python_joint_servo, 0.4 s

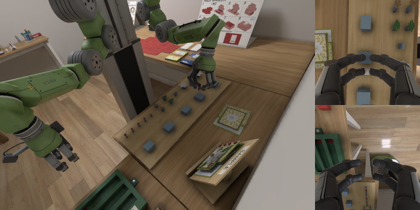R joints 56 -27 95 43 122 147 -115, 299 -514 910, 0 4 -100, -100 -1 0, 22, tips 18 -19 131, 18 19 130, -18 19 131, -18 -19 130. L joints -10 -39 83 63 67 -128 62, 415 51 862, 0 -35 -94, -100 -1 0, 7, tips 19 11 131, 18 -11 131, -18 -12 131, -18 12 131. Torso joints 683. Base. Camera 731 -429 1312, -60 43 -67, 70 69 -18
right.servo_j([0.980, -0.475, 1.659, 0.744, 2.132, 2.559, -2.008])
right.gripper.move(0.022)
right.move_thumb(0.018, -0.019, 0.131)
right.move_index(0.018, 0.019, 0.130)
right.move_middle(-0.018, 0.019, 0.131)
right.move_ring(-0.018, -0.019, 0.130)
left.servo_j([-0.172, -0.689, 1.454, 1.105, 1.162, -2.240, 1.079])
left.gripper.move(0.007)
left.move_thumb(0.019, 0.011, 0.131)
left.move_index(0.018, -0.011, 0.131)
left.move_middle(-0.018, -0.012, 0.131)
left.move_ring(-0.018, 0.012, 0.131)
torso.move(0.683)
base.move(0.000, 0.000, 0.000)

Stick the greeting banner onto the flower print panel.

right.move_thumb(0.018, -0.020, 0.131)
right.move_middle(-0.018, 0.019, 0.130)
left.servo_j([0.064, -0.710, 1.422, 1.073, 1.455, -2.210, 0.875])
left.gripper.move(0.006)
left.move_index(0.018, -0.012, 0.131)
left.move_middle(-0.018, -0.008, 0.129)
left.move_ring(-0.018, 0.008, 0.129)
